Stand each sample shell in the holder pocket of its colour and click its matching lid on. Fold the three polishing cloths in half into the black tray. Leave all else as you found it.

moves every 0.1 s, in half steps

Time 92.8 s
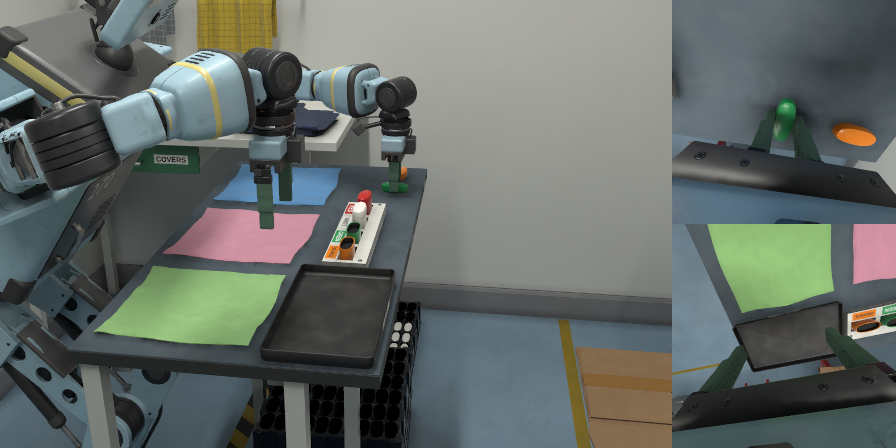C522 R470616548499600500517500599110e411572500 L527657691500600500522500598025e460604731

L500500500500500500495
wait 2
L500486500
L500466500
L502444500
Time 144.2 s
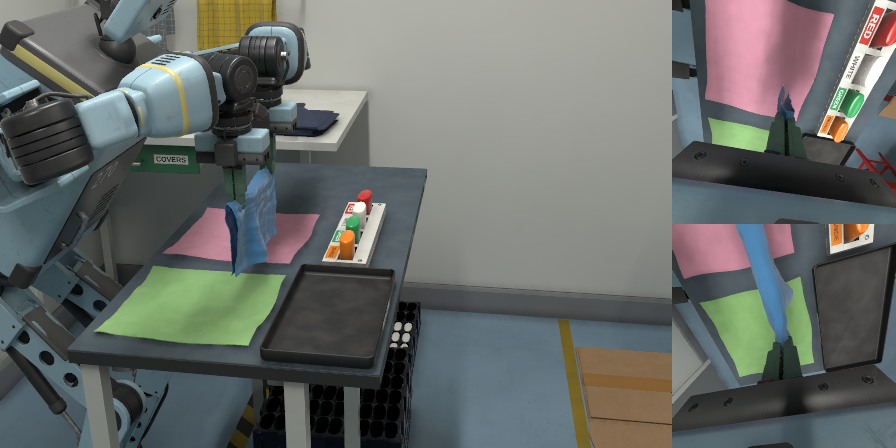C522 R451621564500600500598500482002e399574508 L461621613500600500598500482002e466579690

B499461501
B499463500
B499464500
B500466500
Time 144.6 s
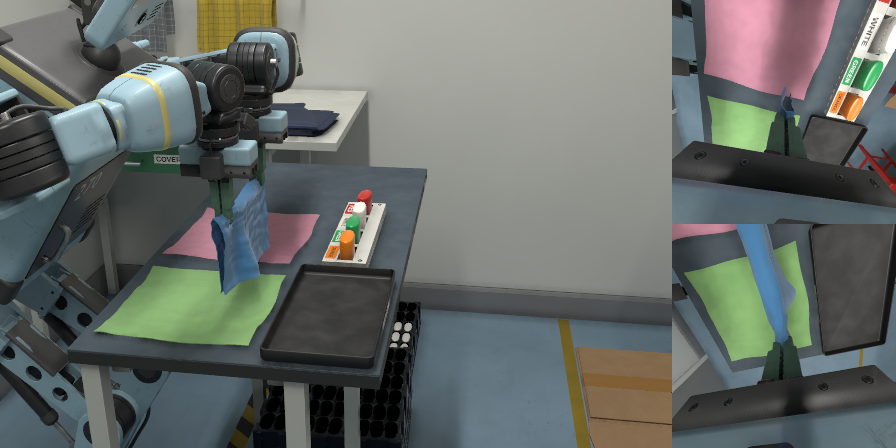C522 R449621550500600500598500482002e396574492 L458621599500600500598500482002e463579674

B500469500
B500471500
B499474501
B499477501
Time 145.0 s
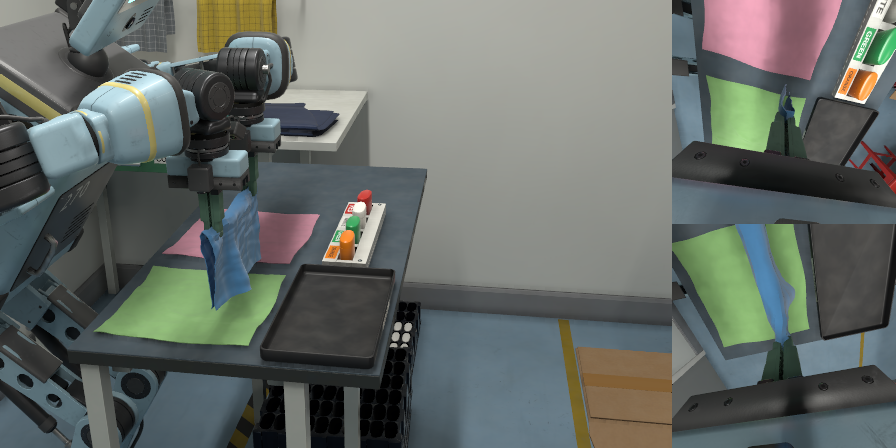C522 R446621537500600500598500482002e394574480 L455621586500600500598500482002e460579662

B500481500
B500485500
R502500500498500500500 B500489500
R500498500 B500493500
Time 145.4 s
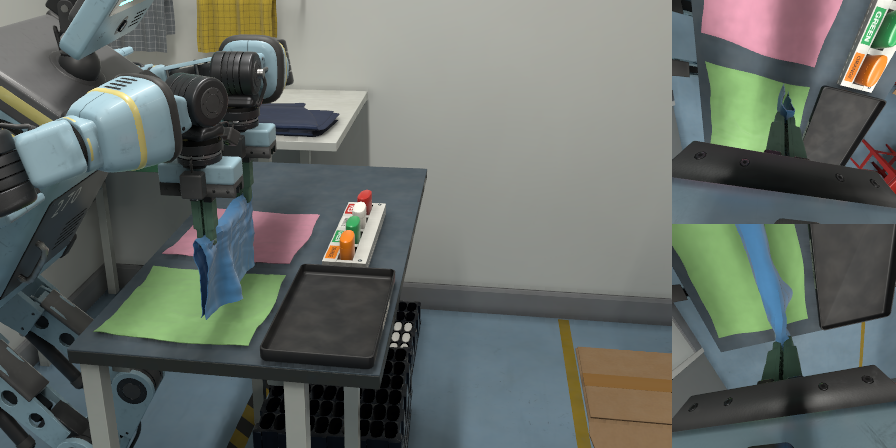C522 R445621529500600500598500482002e393574473 L454621578500600500598500482002e459579655

hold
hold
hold
R500500500 L500500500
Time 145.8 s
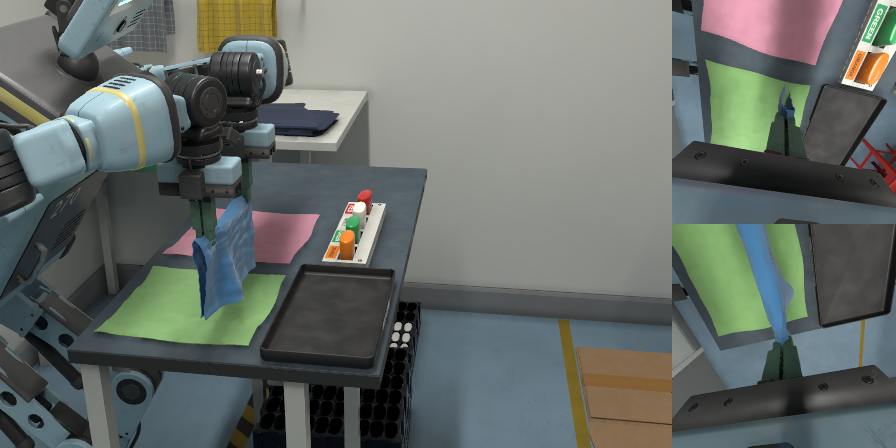C522 R445621529500600500598500482002e392574473 L454621578500600500598500482002e459579654

hold
hold
hold
hold
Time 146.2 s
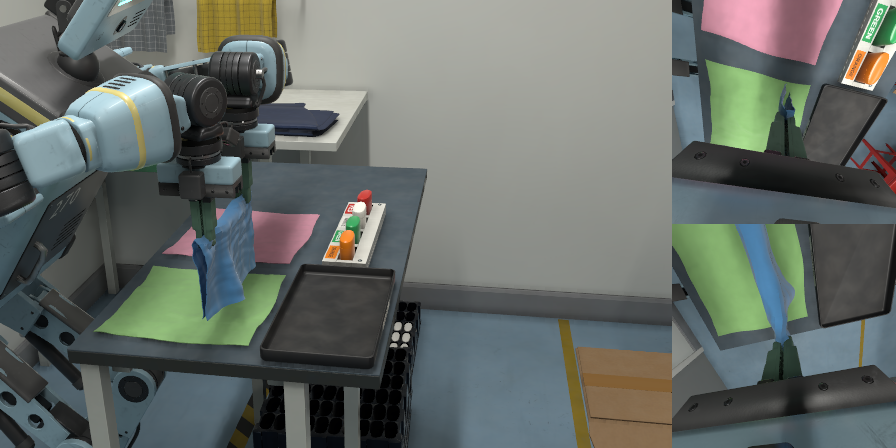C522 R445621528500600500598500482002e393574473 L454621578500600500598500482002e459579654

hold
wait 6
R510500498500500498500 L510500500500500498500
R521500495499500496500 L522500497499500496500
R535500491499500494500 L535500493499500494500
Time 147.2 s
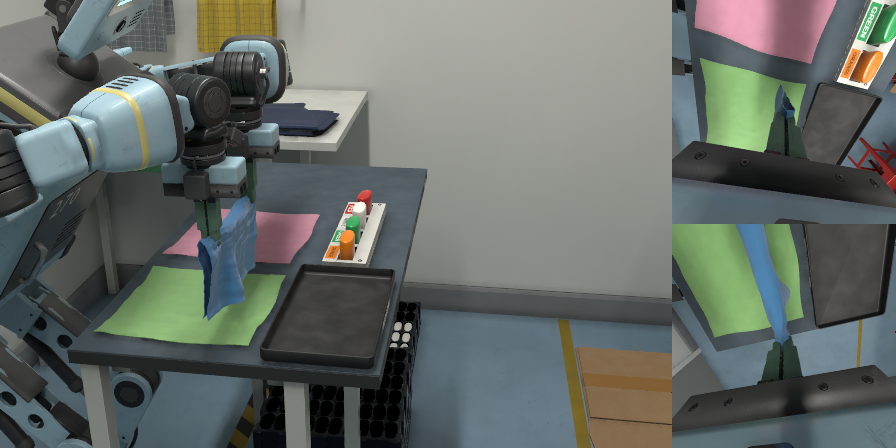C522 R448621528502600499598498482002e393574473 L457621577502600500598498482002e459579654

R545500489498500492500 L545502491498500492500
R552500487498500490500 L555502488500500490500
R556500486497500488500 L561500487500500490500
R559502487497500488500 L563500486500500490500
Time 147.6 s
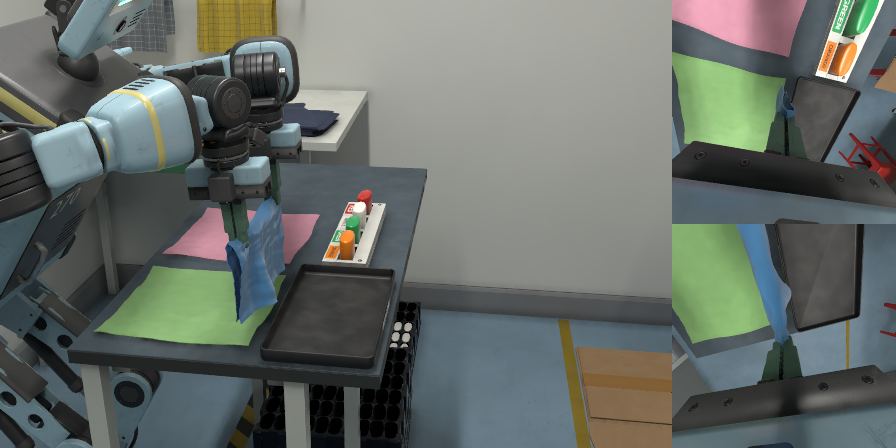C522 R459621525509600498598491482002e397574475 L468621574508600499598491482002e459579652

R561500487497500488500e517496512 L563500486497500488500e497494488
R560500485497500488500e517496512 L563502486497500488500e495494489
R560500485499500488500e517500512 L563500486497500488500e498496484
R558500485500500490500e519502512 L563500486497500488500e495502481
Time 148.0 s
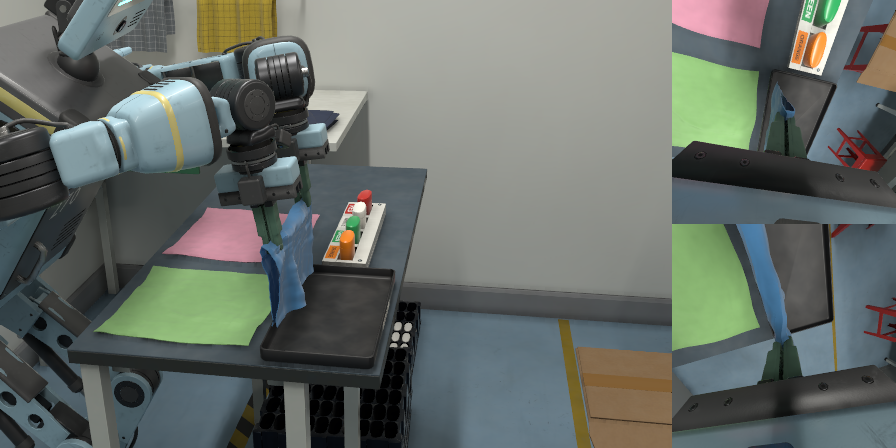C522 R472621522517599497597483482002e401574478 L481621572516599497597484483002e458578649

R561500487498500490500e520502514 L565500486499500488500e494500483
R559502487497500488500e522504515 L563502486499500488500
R559502487497500488500e520506514 L563500486497500488500
R558502485497500488500e520502516 L563504486497500488500
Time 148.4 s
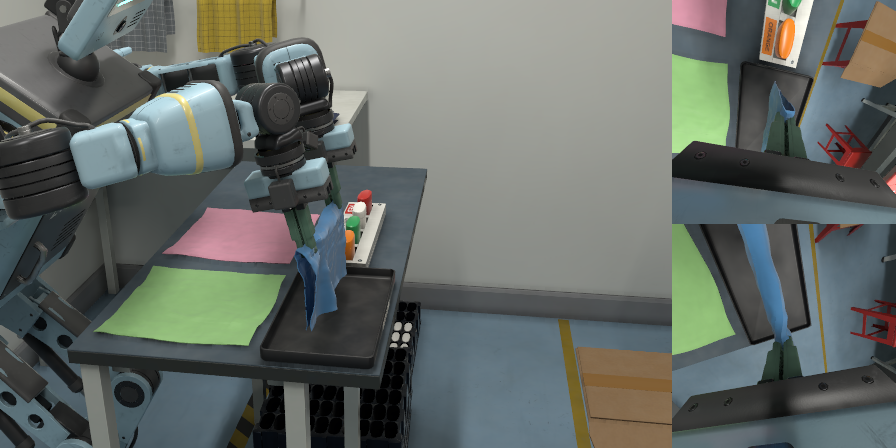C522 R484621520524597496596476483002e406575481 L495621569524597496596476483002e457579644

R559506487498500490500 L563506486498500490500
R555508488498500492500 L555510488500500492500
R549510490498500492500 L549510492500500492500
R537506493 L540508494
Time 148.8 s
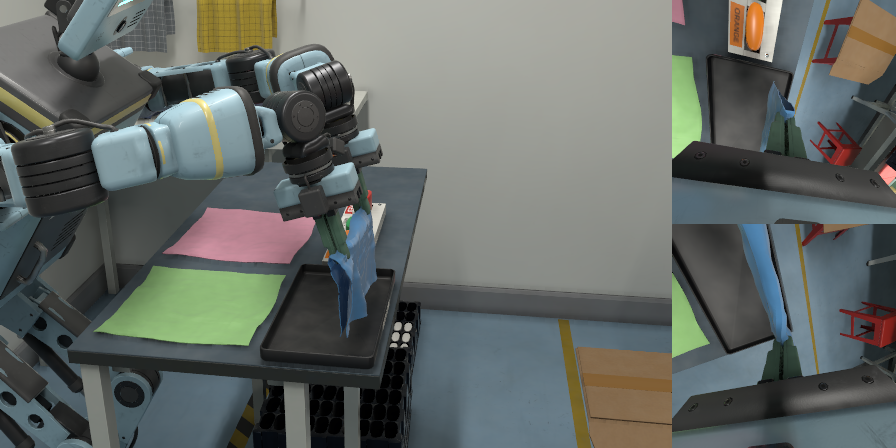C522 R496623518529596495594471483002e411576485 L506623567529596495594471483002e455581638

R526506496499500496500 L530504495499500494500
R514502499 L516502498
hold
hold
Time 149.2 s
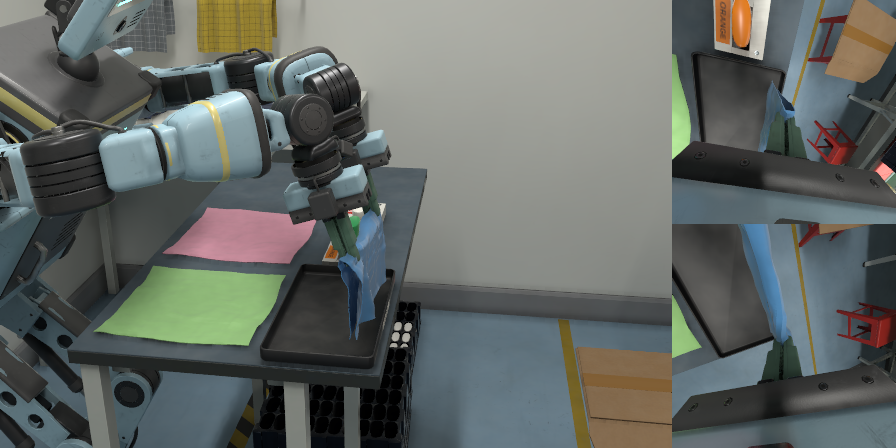C522 R498624517530595494594469484002e413577487 L509623566531595495594469483002e454582636

hold
hold
hold
R500500498
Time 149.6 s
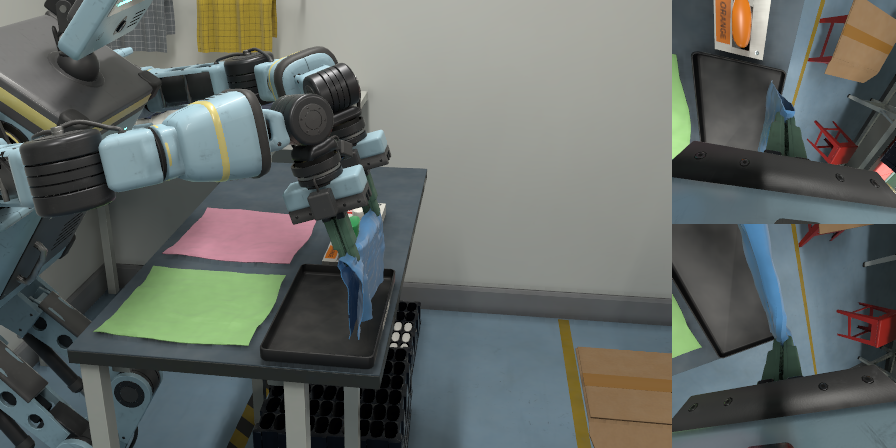C522 R498624517530595494594469484002e413577487 L509623566531595495594469483002e454582636

hold
hold
hold
hold
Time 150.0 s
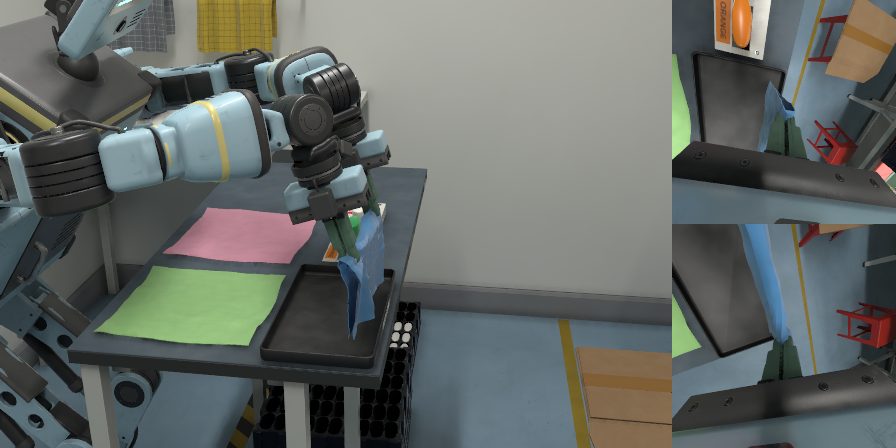C522 R498624517530595494594469484002e413577487 L509623566531595495594469483002e454582636

hold
hold
hold
hold
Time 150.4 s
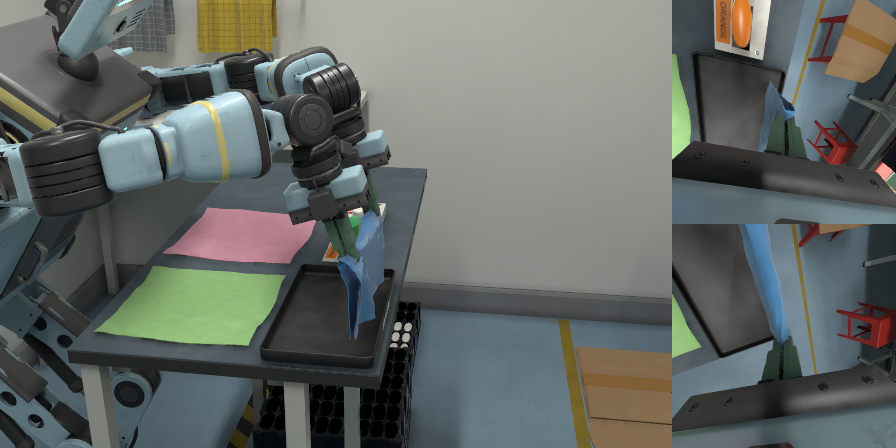C522 R498624517530595494594469483002e413577487 L509623566531595495594469483002e454582636

hold
hold
R500504498500500498500 L500506500
R500510498 L500512500500500498500
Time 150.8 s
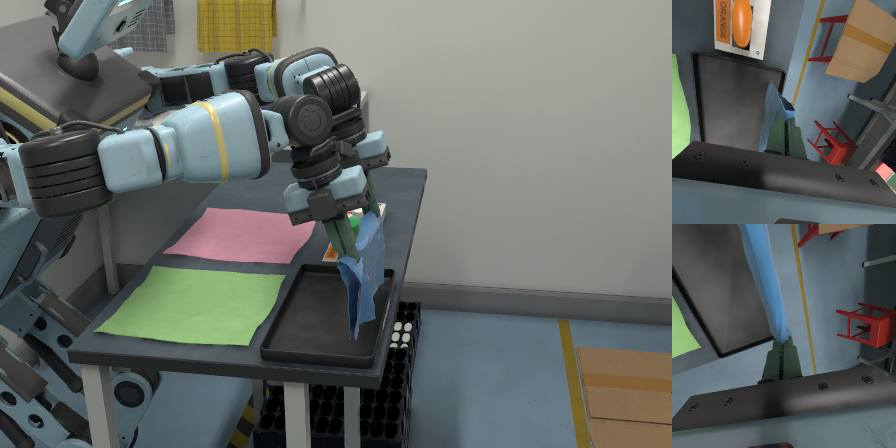C522 R498624517531595494594469484002e413577486 L508624566531595495594469483002e454582636

R500520500501500496500 L498520500
R498526500501500496500 L496526501499500496500
R494530501499500494500 L494530501499500496500
R490528502499500494500 L490530500499500496500
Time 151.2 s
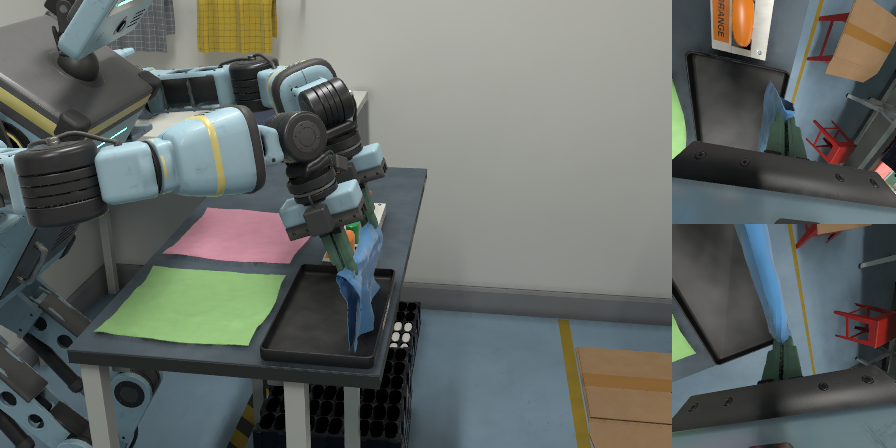C522 R497630517534594494592465484002e411579484 L508630566533594494593466484002e456584639

R486528503 L486528501501500496500e505506519
R482528502500500498500 L482528502501500496500e506506517
R482528502499500496500 L480526503499500496500e507508521
R483528504501500496500 L481528505e507510519
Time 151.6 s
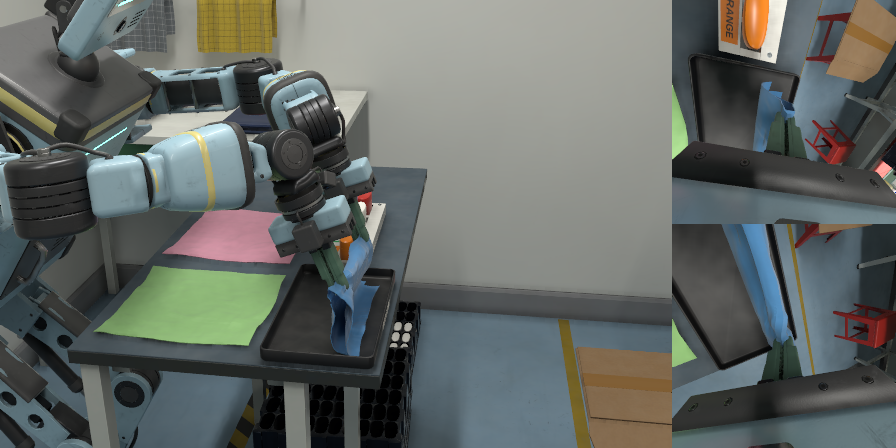C522 R494636518536593494591463484002e409582481 L504636567536593494592463484002e457586643

R481526505501500496500 L481526505500500498500e506508515
R480526503 L480526503499500496500
R478528503500500498500 L478528503
R480526503499500496500 L479526505500500498500
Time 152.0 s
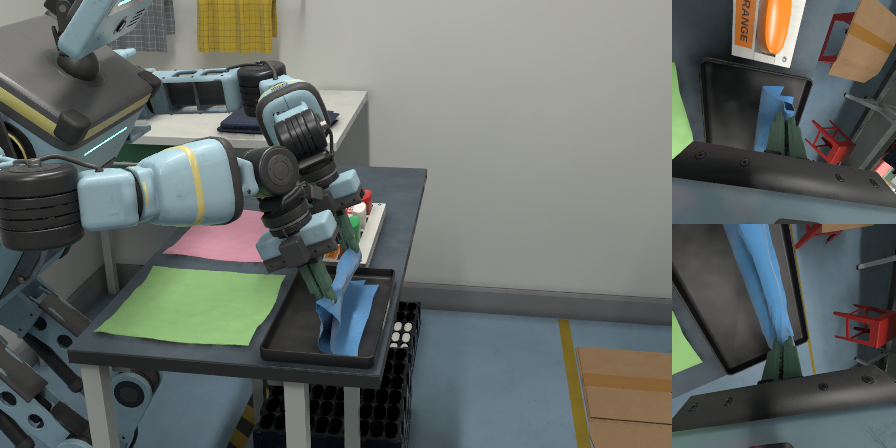C522 R490641519538592494591461484002e406584478 L500641567538592493591461484002e459588646

R478524503 L476524504500500498500
R476524504 L476522504
R474524504 L475522506500500498500
R477522506500500498500e487500489 L475524506
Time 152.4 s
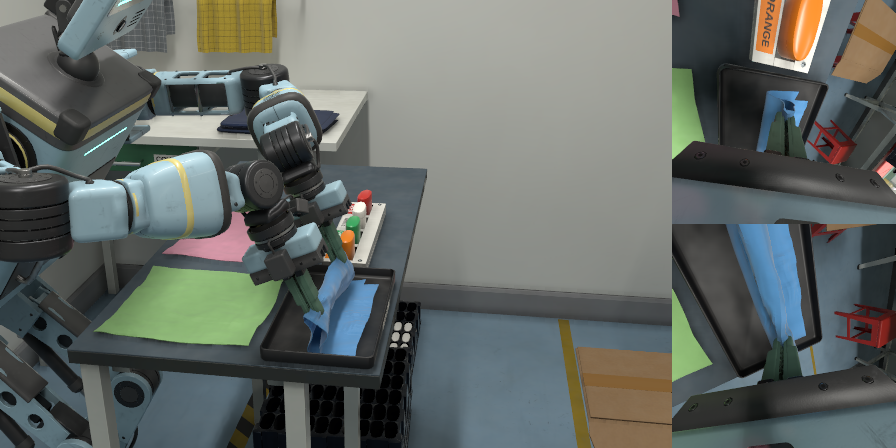C522 R484647520539592494590460484002e403587476 L494646569540592493590460484002e459590649

R476522504 L474522504
R476522504500500498500 L474522504500500498500
R474524504500500498500 L476522504
R476522504 L476522504
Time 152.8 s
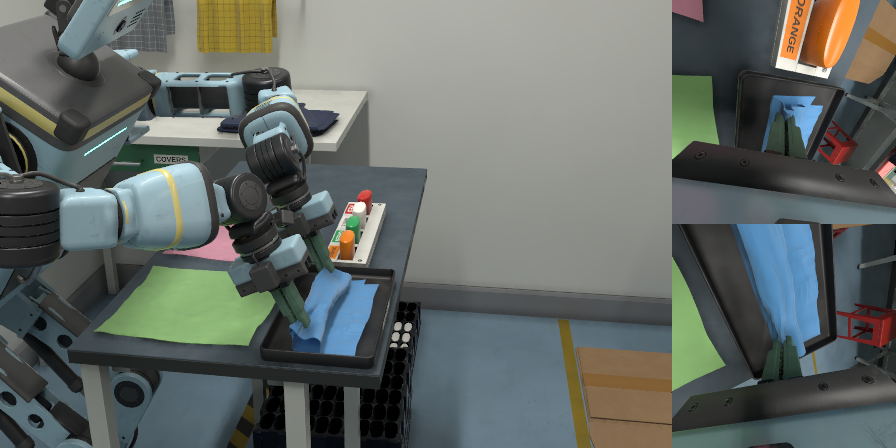C522 R479651521541591493589458484002e400588474 L489651569540591492590459484002e460593650

R478520503500500498500 L476520504e500500502
R481518505 L479518505501500498500
R484514504 L484514504
R488510501 L488510503
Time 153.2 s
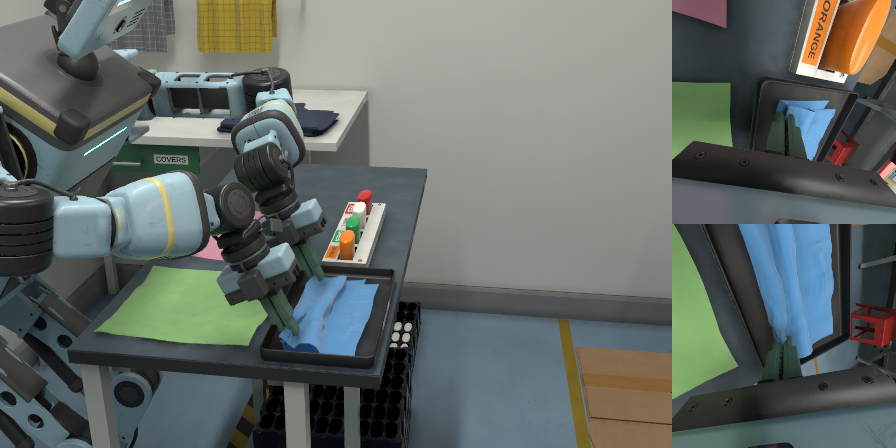C522 R475655521542591493589458484002e398590473 L485655570541591493589458484002e460593651

R494506500 L494506501
hold
hold
hold
R504492499 L504492499
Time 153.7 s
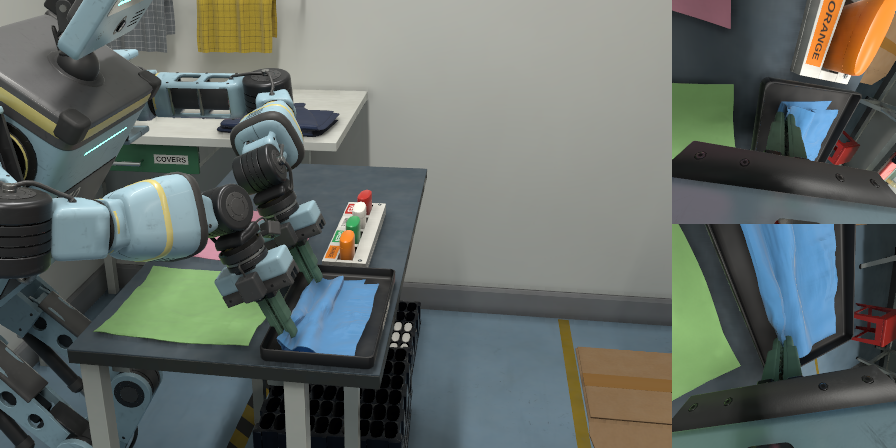C522 R475655521542591493589458484002e398590472 L485655570541591493589458484002e460594651

R508484498 L508484498
R514476499 L514476497
R516470498 L518470498
R518464498 L520464497
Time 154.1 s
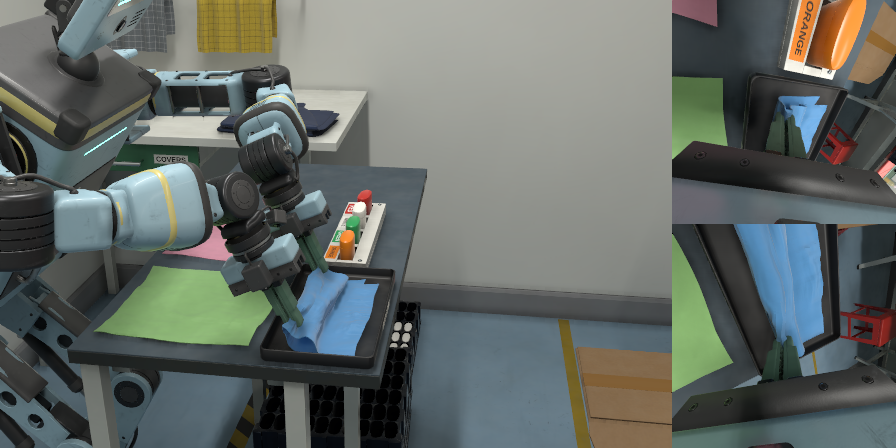C522 R477650521542591493589458484002e399588473 L488649570541591493589458484002e460592651

R521460495 L522460497500500498500
R523458494498500499500 L524458496
R522458497 L524458496
R522458497e511478512 L524458496
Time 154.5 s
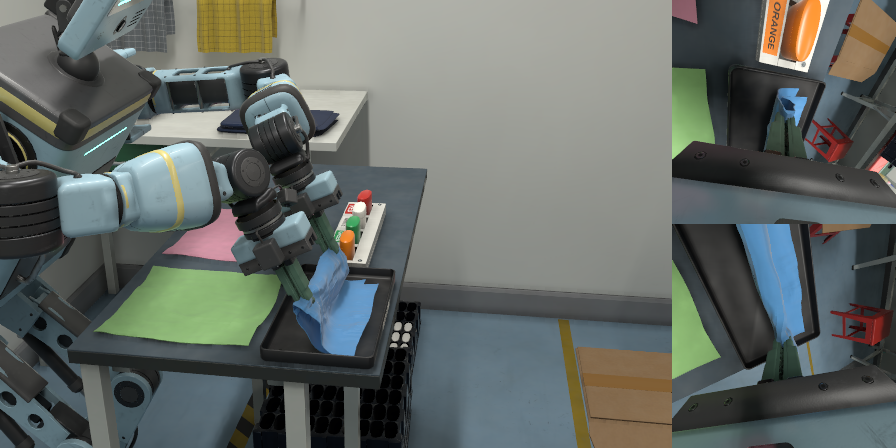C522 R482641520542590492589457484002e400585475 L493640569542591493589458484002e460588650

R523458494e509478510 L524460496500500498500e496480493
R524460496500500498500e509482510 L526460496e493476498
R524458496 L526458496
R523462494 L524462496500500498500
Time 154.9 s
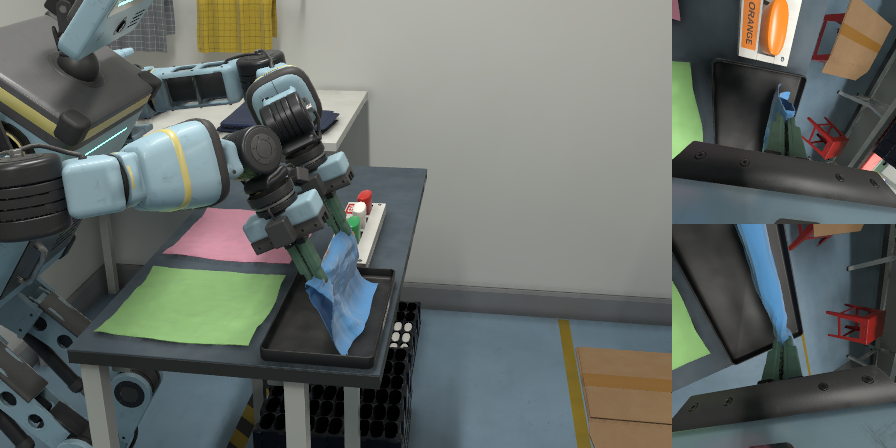C522 R487632519543590492589457485002e402581477 L498632568542590492589457484002e459584649

R525460494500502498500 L526460496
R528464495 L530464495
R532466494500500498500 L533468494500500498500
R537474493 L539476492499500496500
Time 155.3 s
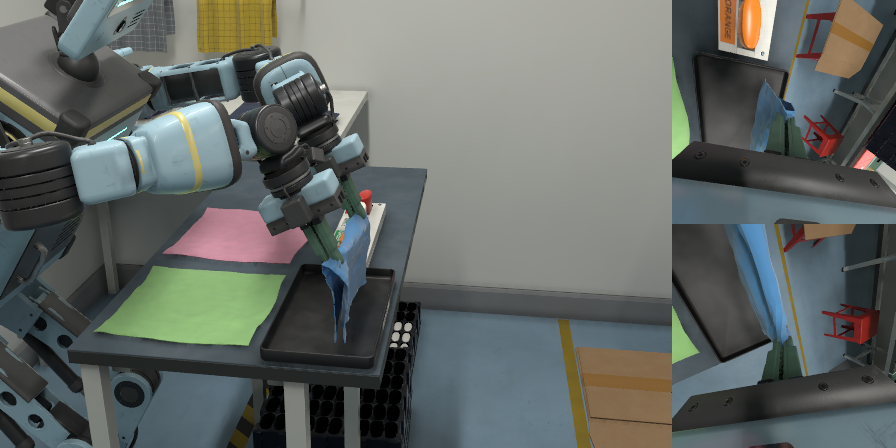C522 R494625518543590492588456484002e405578480 L504624567543590492588456484002e457581646

R543482491499500496500 L543484491
R548492492 L548490492499500496500
R547496490499500496500 L548496492
R543498491499500496500 L544498493499500496500
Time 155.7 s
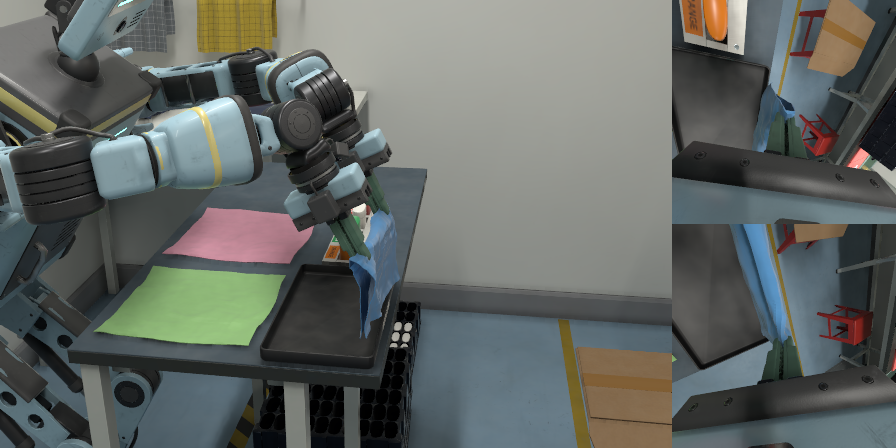C522 R504623516545589492587454484002e411578484 L514623565545589491588455484002e456582640

R537498493499500496500 L537498493
R530498495 L530498495501500496500
R522498497500500498500e512492514 L522500497
Re503494505 L512500497
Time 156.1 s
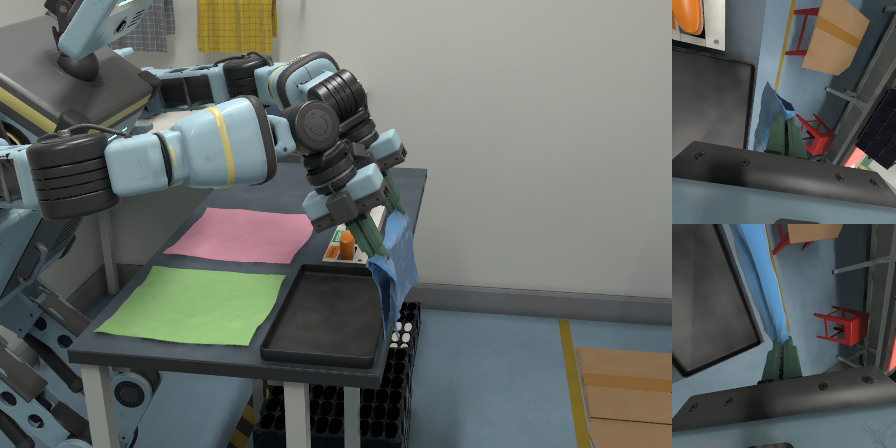C522 R509623515546588491587453484002e414578487 L520622564546588492587453484002e454583635

hold
hold
hold
hold
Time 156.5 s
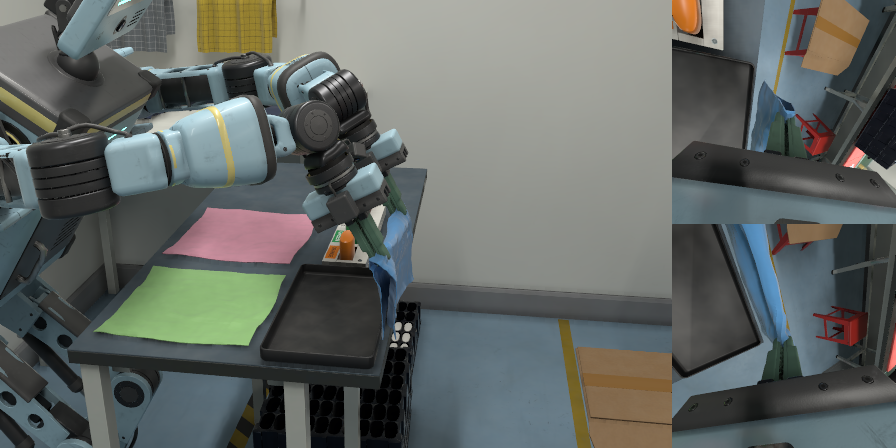C522 R509623515546588491587453484002e414578488 L520622564547588492587453484002e454583634

hold
hold
hold
hold
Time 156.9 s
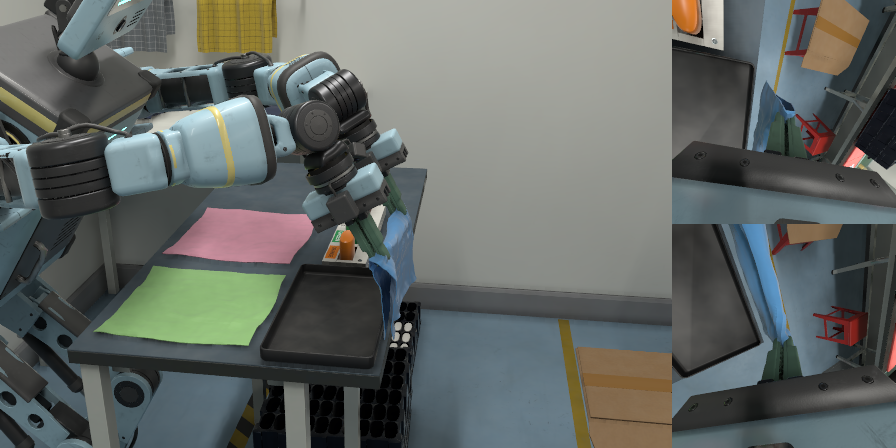C522 R509623515546588491587453484002e414578487 L520622564547588492587453484002e454583634

hold
hold
hold
hold
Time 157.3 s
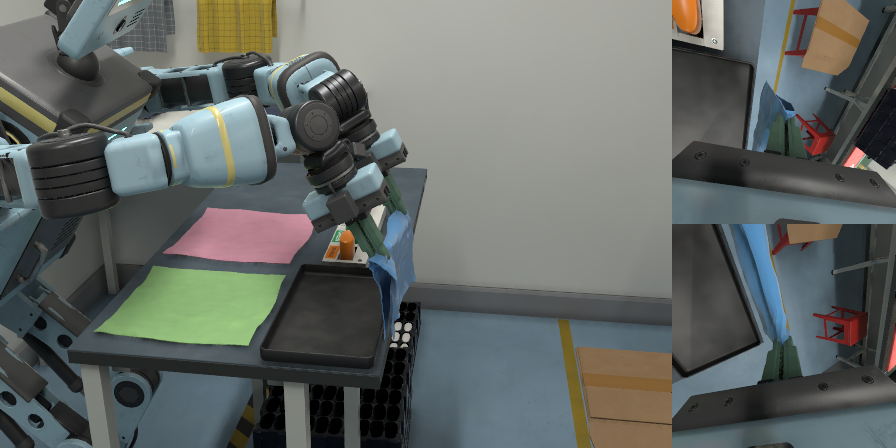C522 R509623515546588491587453484002e414578487 L520622564547588492587453484002e454583634

hold
hold
hold
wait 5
R500506500 L500506500
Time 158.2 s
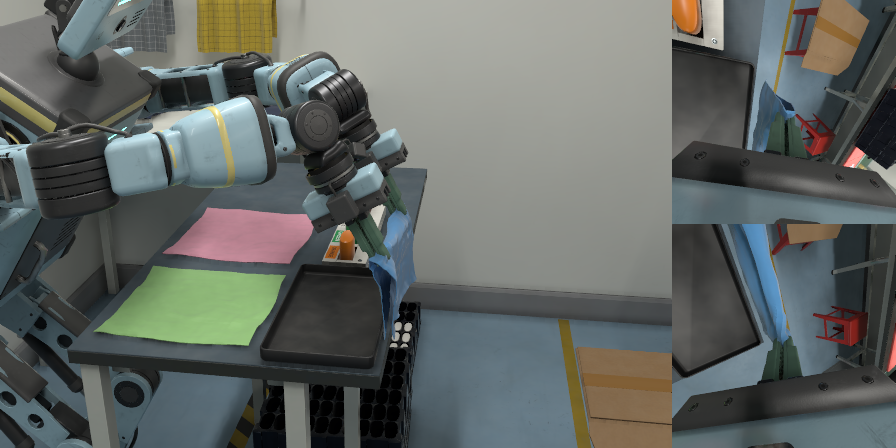C522 R509623515546588491587453484002e414578487 L520622564547588492587453484002e454583634

R500512500 L498512500
R498520499 L496520501
R494526500 L494524501
R492532500 L492530500500500502500
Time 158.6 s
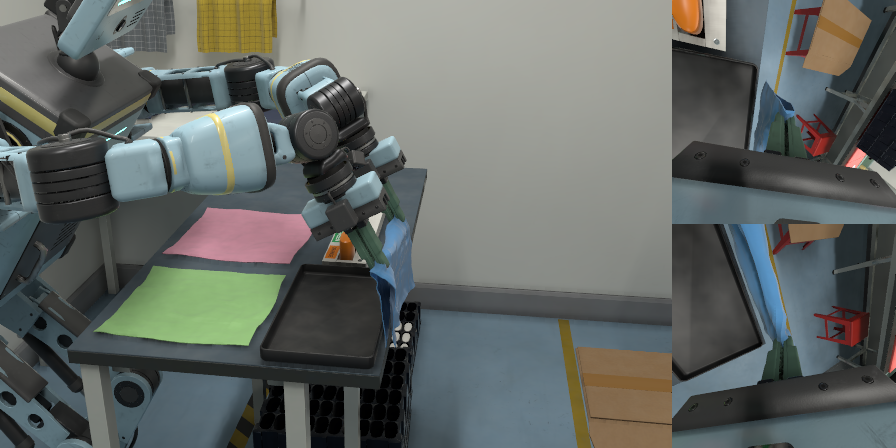C522 R509626515546588491587453484002e414580487 L519626564547588492587453484002e454585635

R490532502 L490532500e503506512
R486530501 L484530502e506504517
R480526503 L479526505
R474524504500500502500 L475526506
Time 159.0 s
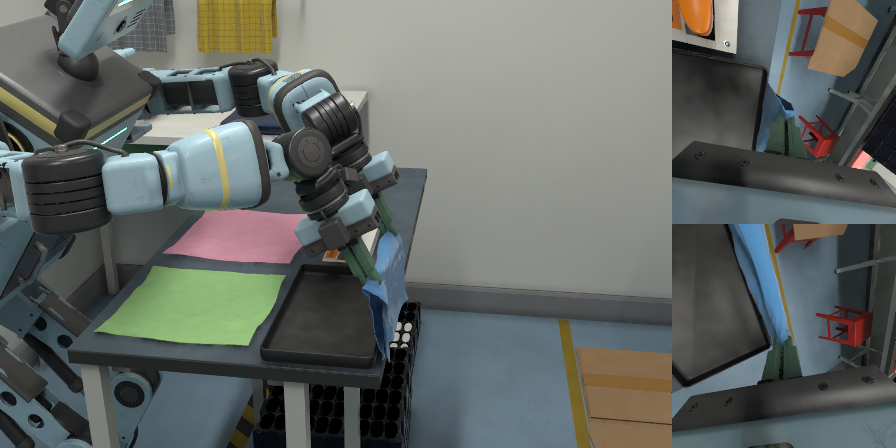C522 R506633516547588491587453484002e412582484 L516633565546588492587453484002e456586639

R472524505 L472522505500500502500
R474524504 L472522505
R474522504 L472522505
R475522506500500502500 L474524504500500502500
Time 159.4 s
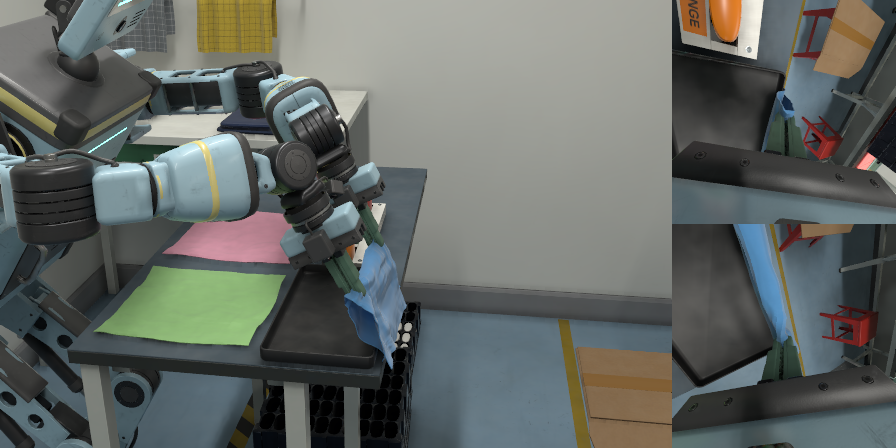C522 R500638517546589492587454484002e409584481 L510637565545589492587454484002e458588643

R475522506 L475524506
R474522504500500502500 L472522505
R472522505 L472520505500500502500
R472522505500500502500e489502488 L472520505
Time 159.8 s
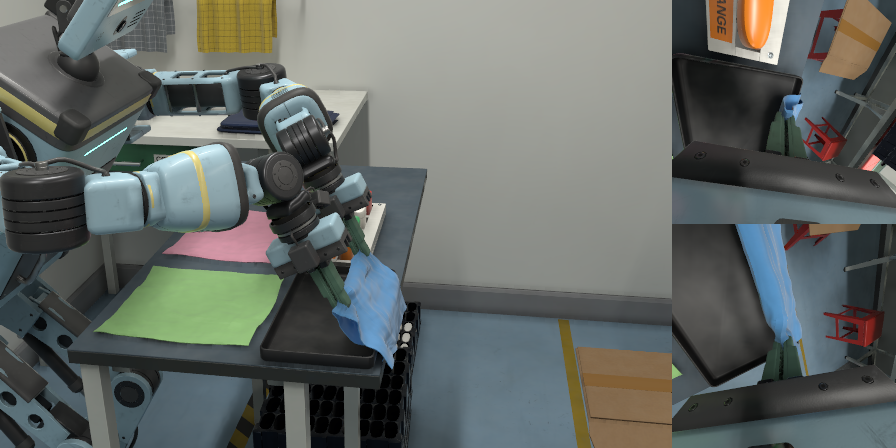C522 R494642518545589492588455484002e407586479 L504642567544589492588455484002e459590645

R472522505e487500489 L472522505500500502500
R472520505500500502500 L470522505500500502500
R472522505 L470520505
R472522503500500502500 L470520505499500502500e503500512
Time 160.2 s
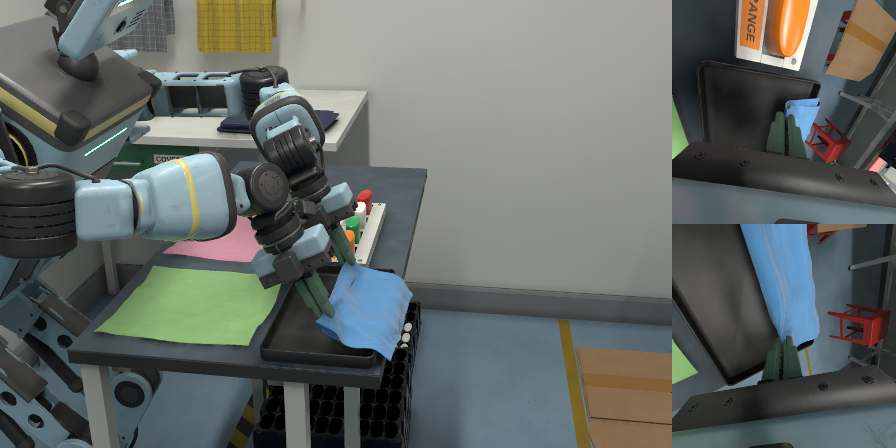C522 R488647519544590492588456484002e404587477 L498647568543590492588456484002e459592648

R472522505 L472520505501500504500
R470520505501500504500 L472520505
R470518505 L470520505500500502500
R470518505 L469518508
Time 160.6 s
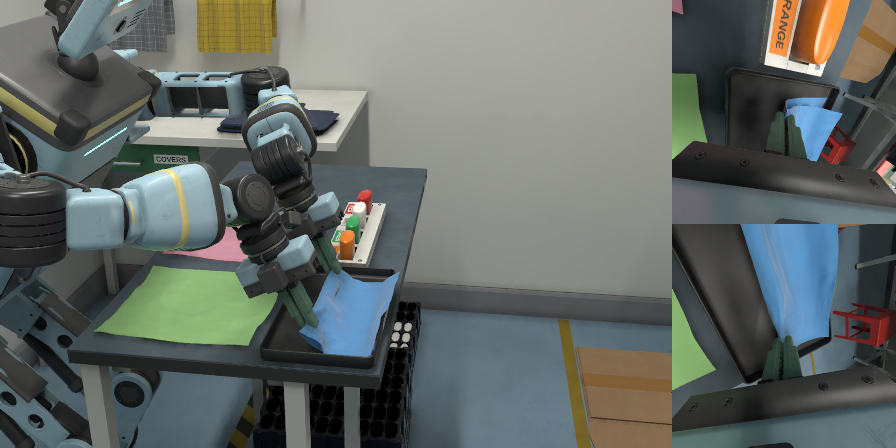C522 R482651520542591493589458484002e401588475 L492651569542591493589458484002e460592649

R470516505 L471514507
R472514505 L472512505
R474512504 L474510504
R480508503 L478510503
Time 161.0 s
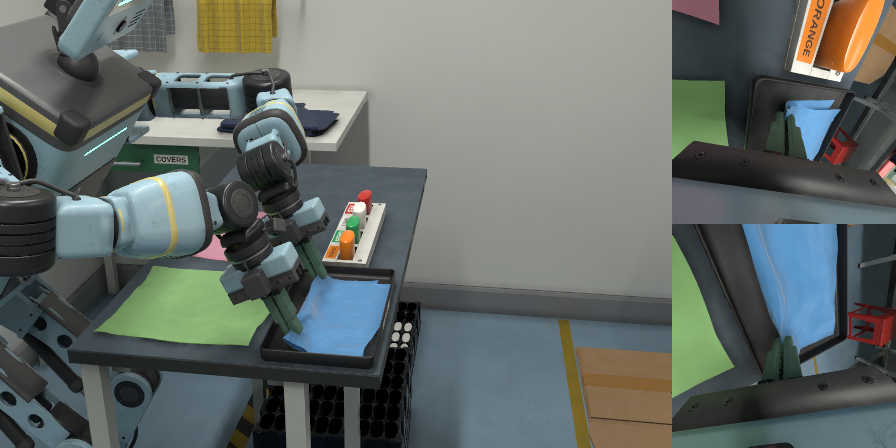C522 R477654521542591493589458484002e399590473 L487654570542591493589458484002e460594651

R486506501 L484506502
R492504502 L492504502
hold
hold
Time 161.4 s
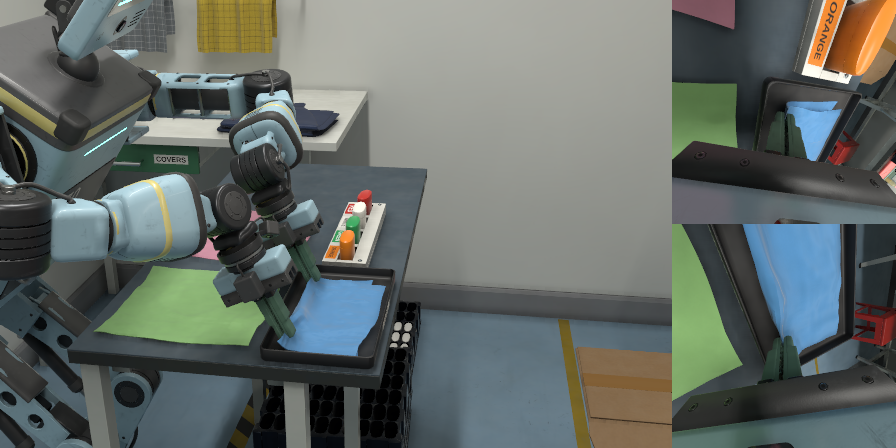C522 R474655521542591493589458484002e398590472 L484655570542591493589458484002e460594651

hold
R500498500500500500516 L500500500500500500516
L500498500
R496492501 L498494500
R492488502 L494488501
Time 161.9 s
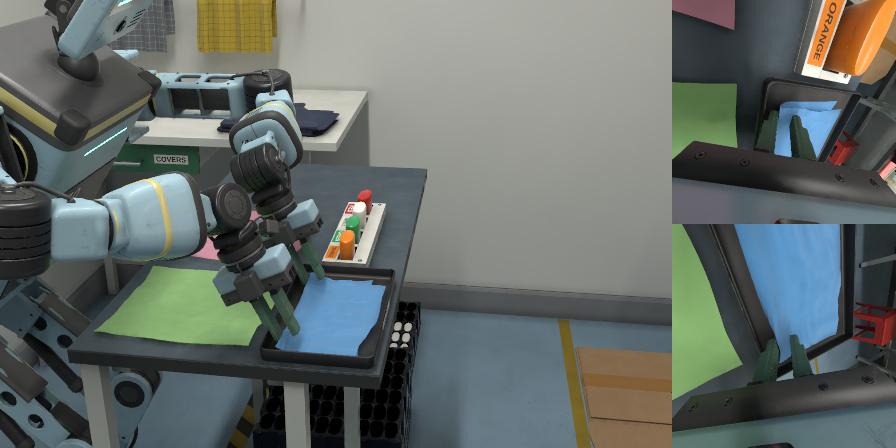C522 R474655522542591493589458484018e397590472 L484654570542591493589458484018e460594651

R490478500 L492478502
R490472500e491482496 L490472502
R490464502 L490464502
R490460502 L490460502
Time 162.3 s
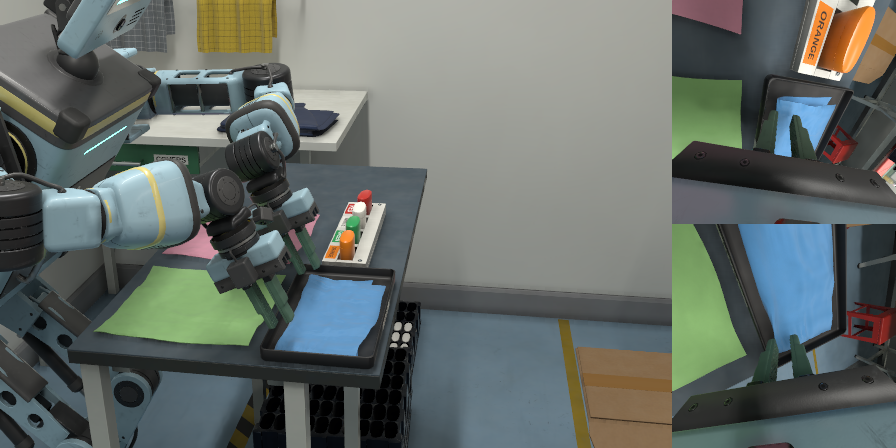C522 R472649522542591493589458484018e396587472 L482649571542591492589458484018e460590652

R492460500 L492460502
R494462501 L496460501
R498476500 L498474500
hold
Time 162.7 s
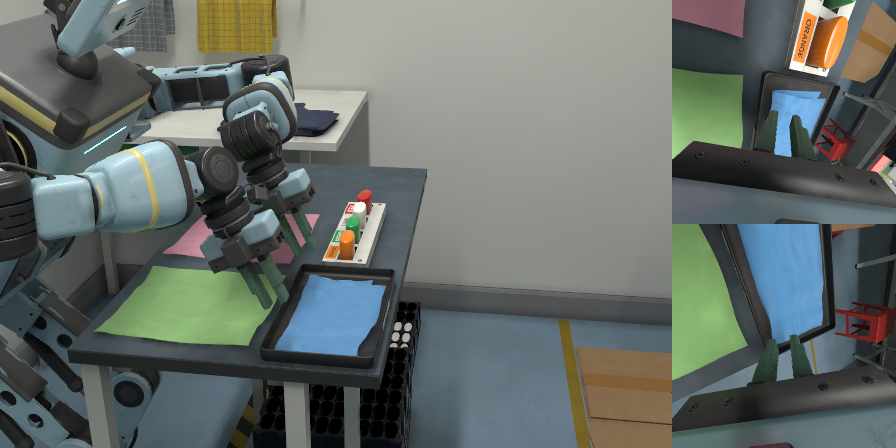C522 R470641522542591493589458484018e394584471 L481641571542591493589458484018e460587653

hold
R500500500
hold
hold
R486502503501498504503 L486502503501500504503e500496500
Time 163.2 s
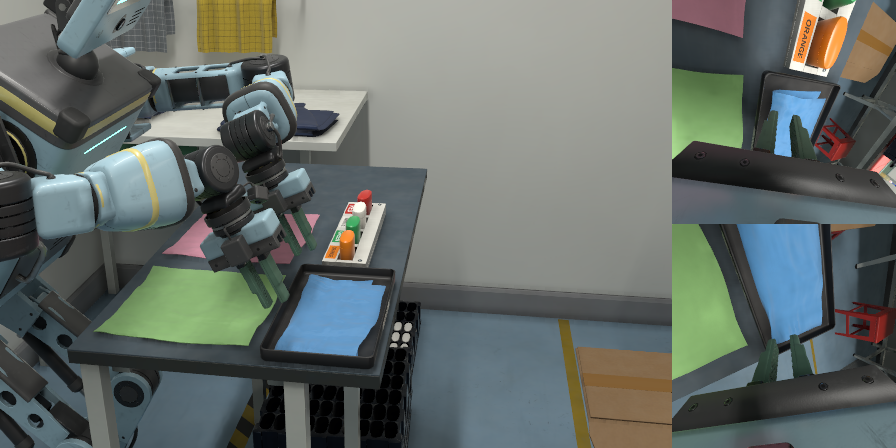C522 R470641522542591493589458484018e394584471 L481641571541591493589458484018e460587653

R469504508502498510509e491494496 L469502508502500510509e500496502
R450504513503500514500 L448504513502500516500e501500506
R435504518502500518507 L434504516503500520507e502504508
R423510521504500524500 L421508522503500522500e502506510
